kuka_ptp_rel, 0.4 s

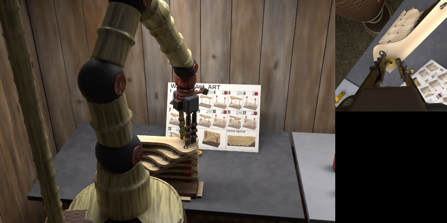R joints 30 -9 39 111 0 39 -153, 382 -203 234, -1 0 -100, 83 55 -1, 35. Torso joints 283. Camera -888 -145 1015, 88 1 -47, -2 -100 -4

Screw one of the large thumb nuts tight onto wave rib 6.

PTP_REL {A1 -0.09, A2 0.08, A3 -0.06, A4 -0.11, A5 -0.07, A6 0.17, A7 -0.47}
GRIP(17.8)
